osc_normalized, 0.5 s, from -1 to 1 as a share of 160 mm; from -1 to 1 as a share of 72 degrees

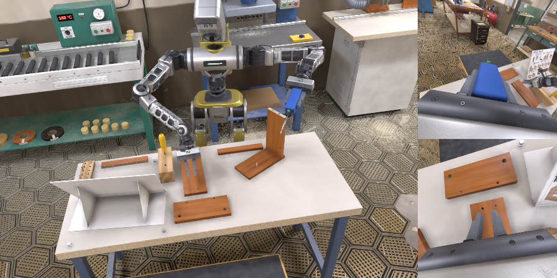R 585 -114 86, 55 13 -83, 19 -98 -3, 20. L 503 338 405, 82 -40 -41, -44 -90 1, 42. Base. Camera 1737 87 1194, -78 -7 -62, -4 100 -7

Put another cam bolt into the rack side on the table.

[0.127, -0.872, 0.012, -0.003, 0.032, -0.269, 0.63, 0.000, 0.000, 0.000, 0.000, 0.000, 0.000, 0.42, 0.000, 0.000, 0.000]
